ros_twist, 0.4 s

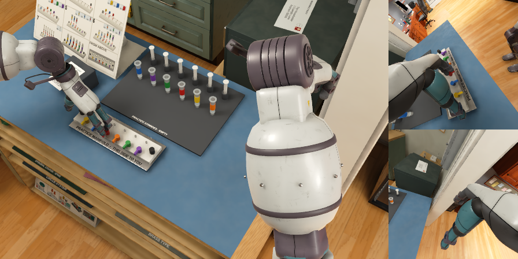R 786 -157 494, 1 0 -100, 100 0 1, 119, tips 21 -14 152, 30 130 154, 6 130 155. L 541 425 76, -2 17 -99, -33 93 16, 119, tips 21 13 152, 34 -130 153, 10 -127 155. Base. Camera 285 -440 1189, 36 44 -82, 76 -65 -2

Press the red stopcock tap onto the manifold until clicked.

right_twist: {linear: {x: 0.000, y: 0.000, z: 0.000}, angular: {x: 0.00, y: 0.00, z: 0.00}}
right_gripper: {position: 0.119}
right_thumb: {thumb_x: 0.000, thumb_y: 0.000, thumb_z: 0.000}
right_index: {index_x: 0.000, index_y: 0.000, index_z: 0.000}
right_middle: {middle_x: 0.000, middle_y: 0.000, middle_z: 0.000}
left_twist: {linear: {x: -0.001, y: -0.001, z: 0.055}, angular: {x: 0.00, y: 0.00, z: 0.00}}
left_gripper: {position: 0.119}
left_thumb: {thumb_x: 0.000, thumb_y: 0.000, thumb_z: 0.000}
left_index: {index_x: 0.000, index_y: 0.000, index_z: 0.000}
left_middle: {middle_x: -0.001, middle_y: -0.003, middle_z: -0.002}
cmd_vel: {linear: {x: 0.000, y: 0.000}, angular: {z: 0.000}}
